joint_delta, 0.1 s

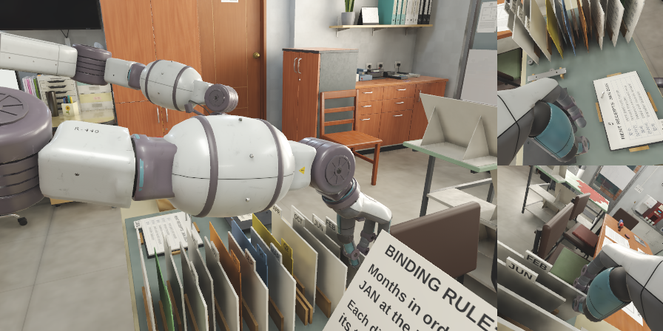R joints 81 2 -75 28 64 -44 7, 980 16 927, 0 -1 -100, 94 34 0, 0, tips 21 48 153, 34 66 155, 9 67 154. L joints 77 58 -80 79 93 -78 -32, 637 441 931, -43 29 -86, -47 73 49, 18, tips 21 -39 153, 30 -77 154, 6 -77 155. Torso joints 559. Base. Camera 751 -589 1351, 2 94 -34, 100 -2 -2

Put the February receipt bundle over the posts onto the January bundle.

R508514500532491482520500t503526489i497485494m498489494 L500500500501500500501500t500501500i500500500m500499500 B500500500
